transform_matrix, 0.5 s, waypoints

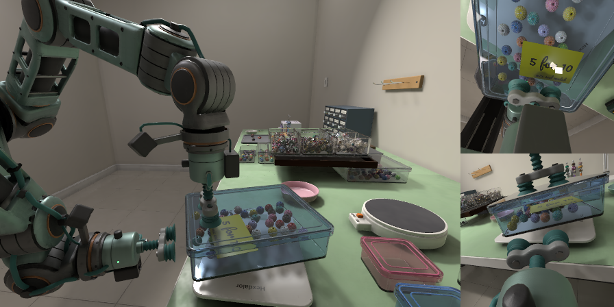R 574 19 44, 94 35 0, 35 -94 -1, 40. L 638 17 104, -1 0 -100, 33 -95 0, 0. Camera 712 -272 281, -13 96 -26, 99 12 -2
right matrix: 0.002 0.348 0.938 0.574 -0.006 -0.937 0.348 0.019 1.000 -0.006 0.000 0.044; gripper: 0.040
left matrix: 0.945 0.327 -0.009 0.638 0.327 -0.945 -0.002 0.017 -0.009 -0.001 -1.000 0.104; gripper: 0.000

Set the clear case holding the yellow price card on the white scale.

right matrix: 0.002 0.348 0.937 0.574 -0.005 -0.937 0.348 0.019 1.000 -0.006 0.000 0.044
left matrix: 0.945 0.329 -0.001 0.639 0.329 -0.945 -0.002 0.008 -0.001 0.001 -1.000 0.104
